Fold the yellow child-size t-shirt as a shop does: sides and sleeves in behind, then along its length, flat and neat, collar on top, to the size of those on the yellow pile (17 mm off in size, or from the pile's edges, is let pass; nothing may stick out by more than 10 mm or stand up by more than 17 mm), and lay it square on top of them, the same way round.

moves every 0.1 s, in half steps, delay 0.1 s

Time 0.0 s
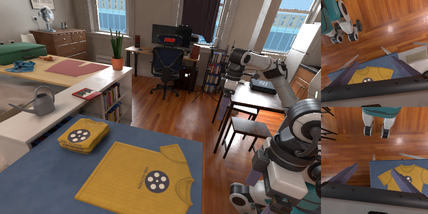C531 R589601411500600500459500409128e654551445 L572603302500600500459500409128e636553267

hold
R500496500 L500496500
R500486500e500486500 L500486500e500486500
R500474500e501472502 L500474500e500472500
R500462500e500462500 L500462500e500462500
R500454500e499460498 L500454500e501458502
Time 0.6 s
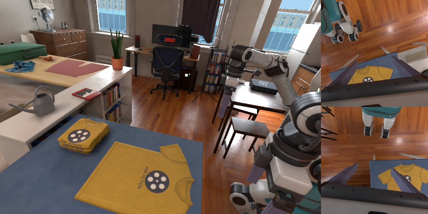C531 R589595411500600500459500409128e654546445 L572597302500600500459500409128e636547268

R500450500e499458496 L500450500e499456503
R500452500e499458498 L500452500e501458502
R500458500e500458500 L500458500e500458500
R500460500e500458500 L500460500e500458500
R500460500e500458500 L500460500e500460500
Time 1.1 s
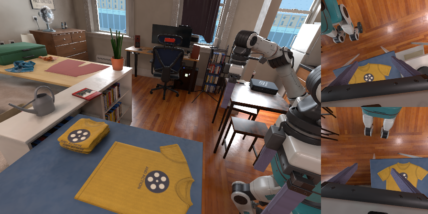C531 R589582411500600500459500409128e654534444 L572584302500600500459500409128e636535268

R500460500e500460500 L500460500e500460500
R500462500e500460500 L500462500e500460500
R500460500e500460500 L500460500e500460500
R500460500e500460500 L500460500e500460500
R500462500e501460502 L500462500e500460500
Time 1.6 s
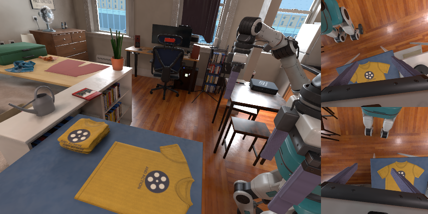C531 R589571411500600500459500409128e654523444 L572573302500600500459500409128e636524268

R500462500e501460502 L500462500e500460500
R500464500e501460502 L500464500e499462498
R500474500e502462506 L500474500e501466496
R500488500e501478504 L500488500e501480496
hold
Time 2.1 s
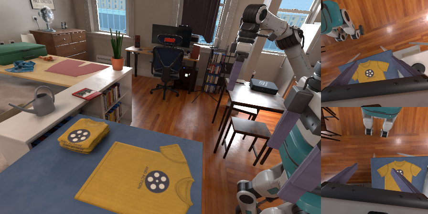C531 R589563411500600500459500409128e654513445 L572566302500600500459500409128e636515267

hold
hold
hold
hold
B500500497
B501500490
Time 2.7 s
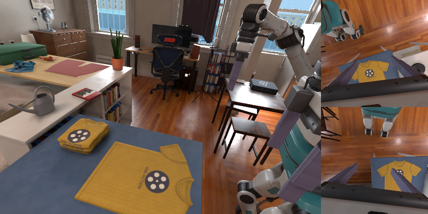C531 R589563412500600500458500409128e654513445 L572566303500600500459500409128e636515268

B502500480
B503500470
L499500503 B504500461
R501500502 B505500453
L499498503 B506500446
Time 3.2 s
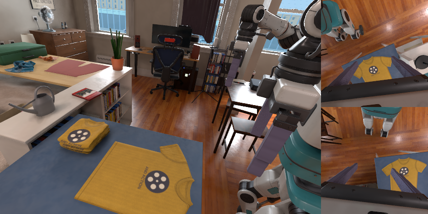C531 R594563425500600500447500415128e662513450 L563566319500600500448500415128e622515276

R501500502 B507499439
L501500502 B507499433
B507500428
B508500425
B508499422
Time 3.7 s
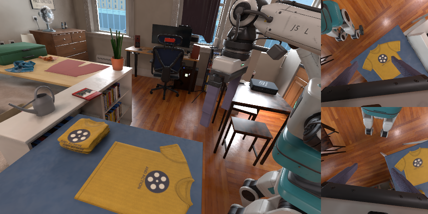C531 R608563450500600500427500431128e681513456 L551565356500600500427500431128e597515299

R501500502 B508499421
B508499420
B508500421
B508500423
B508499427
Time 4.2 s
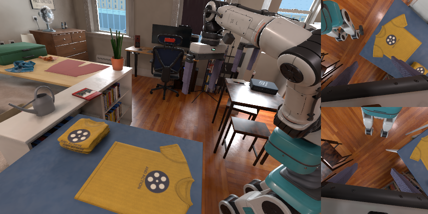C531 R633563474500600500410500457128e704513458 L550566401500600500410500456128e577515333

B507499431
B506500436
B506500443
B506500450
B505500458
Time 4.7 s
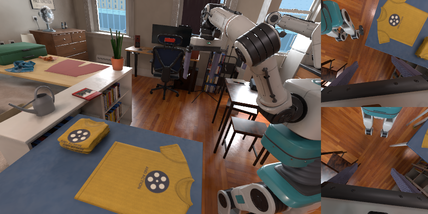C531 R656563486500600500402500479128e722513454 L558565435500600500402500479128e569515362

B503500466
B502500475
R497500497 L499500496 B501500485
R496500499 L497500497 B502500494
B507500500
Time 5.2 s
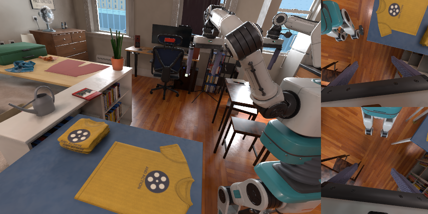C531 R665563489500600500401500487128e727513451 L563565446500600500401500487128e567515373

B517500501
B530500500
B542500500
B551500501
B558500501
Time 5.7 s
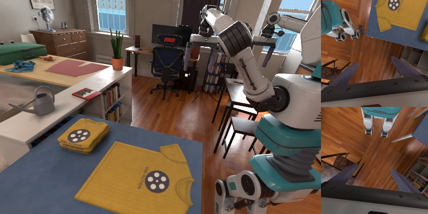C531 R662563507500600500401500487128e724513469 L560565463500600500401500487128e565515390

B562500500
B563500500
B561500500
B557500501
B551500501
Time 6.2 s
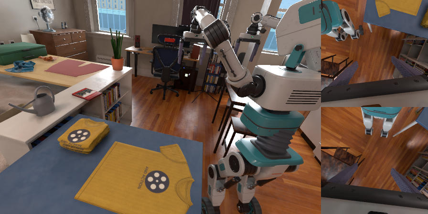C531 R657563541500600500401500487128e720513503 L556566497500600500401500486128e560515424

B542500500
B531500500
B520500500
B508500501
B503500504
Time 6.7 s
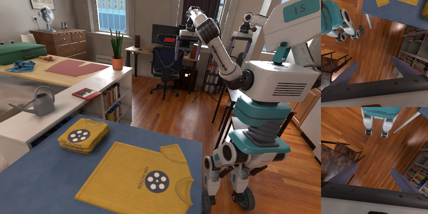C531 R655563556500600500401500486128e718513518 L554566512500600500401500486128e558515439

B506500512
B512500520
B518500529
B524501537
L499500498 B528501544
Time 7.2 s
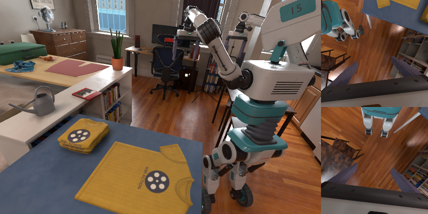C531 R644563561500600500403500478128e710513529 L547565508500600500403500478128e558515436

B532501551
R497500499 B536502557
B539502563
B542503568
L499500498 B544503572
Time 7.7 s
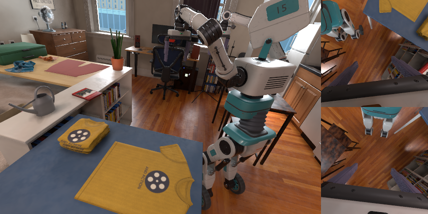C531 R614563571500600500410500456128e685513555 L532565498500600500410500456128e559515430

B546503576
B548503578
B550504580
B550504581
L497502499 B550504581
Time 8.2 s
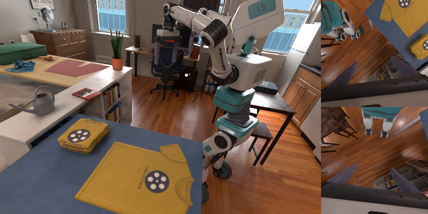C531 R572563573500600500427500431128e645513579 L515565479500600500427500431128e561516422

R499500498 B549504580
B548504578
B546503575
B544503571
B541503567
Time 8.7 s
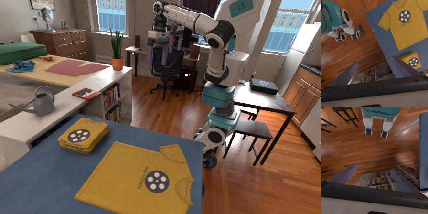C531 R532563563500600500450500413128e599513590 L505566456500600500451500413128e566516415

B538502562
B534501556
B531501550
L501498502 B527501543
R500500500 B522501535
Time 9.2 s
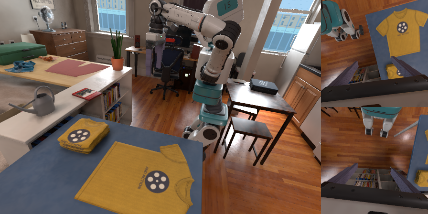C531 R506563549500600500470500405128e567513590 L502565439500600500470500405128e570516412

R501500502 B516501527
B511500520
B507500511
L501500502 B505500503
R501500502 L499500503 B514500500
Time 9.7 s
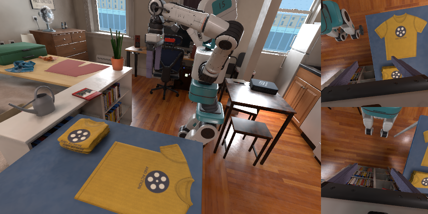C531 R499563544500600500476500403128e557513589 L502565434500600500476500403128e571515411

B529500500
B541500500
B543500500
B535500500
B519500500
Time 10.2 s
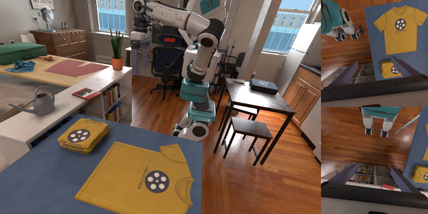C531 R480564549500600500476500403128e538513594 L482566439500600500476500403128e553515416

B506500502
B501500507
B503500513
B506500520
L497502499 B510500527
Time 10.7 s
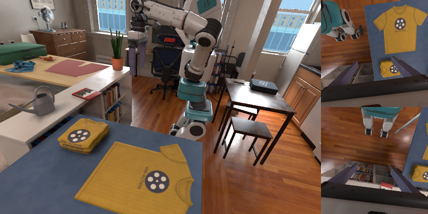C531 R477563546500600500479500402128e533513592 L484565436500600500479500402128e554515415

R499500498 B512500534
B514501540
B517501546
B519501551
L500500500 B520501557
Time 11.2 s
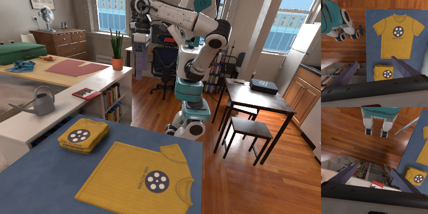C531 R467563529500600500495500400128e515513584 L491565422500600500495500400128e564515413

L502500499 B521501561
B523501566
R499500498 B525501570
R499500498 B526502573
B527502576
